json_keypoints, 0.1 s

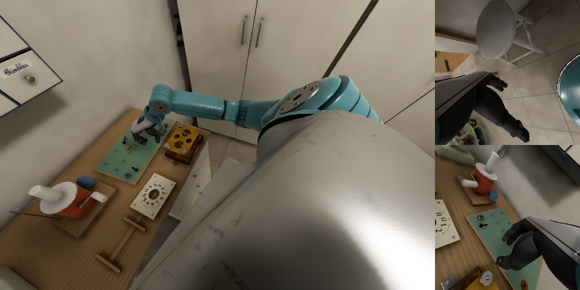R 519 -190 882, 0 1 -100, 83 55 0, 35, tips 12 22 124, 23 71 126, 7 72 125. L 103 306 611, -63 -10 -77, -52 -69 51, 96, tips 15 12 123, 21 -106 124, 4 -106 125. Base. Camera 103 -59 1363, 31 -46 -83, -83 -56 0
{"right": {"points": [518.4, -190.8, 1002.5, 495.8, -205.2, 882.4, 541.5, -175.1, 882.6], "thumb": [12.0, 21.8, 124.4], "index": [23.5, 71.2, 125.7], "middle": [6.8, 71.9, 125.1]}, "left": {"points": [179.0, 317.5, 703.0, 72.9, 266.1, 640.9, 132.8, 345.6, 581.2], "thumb": [15.2, 11.9, 123.1], "index": [21.2, -105.6, 124.2], "middle": [4.1, -106.2, 125.3]}, "base": [0.0, 0.0, 0.000]}

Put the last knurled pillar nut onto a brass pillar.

{"right": {"points": [527.7, -149.7, 993.9, 504.7, -163.6, 873.8, 550.9, -134.2, 874.0], "thumb": [14.2, 22.1, 124.4], "index": [23.5, 70.8, 125.7]}, "left": {"points": [179.1, 317.6, 702.9, 73.0, 266.1, 640.8, 132.8, 345.6, 581.1]}, "base": [0.2, 0.0, 0.000]}
